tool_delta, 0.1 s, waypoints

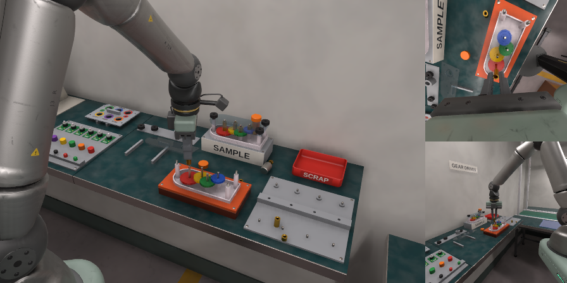R -62 486 713, 0 100 0, -1 0 -100, 12. Base. Camera 601, 0 54 84, 100 0 0

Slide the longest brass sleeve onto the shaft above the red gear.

R500500525500500500498 B500500500
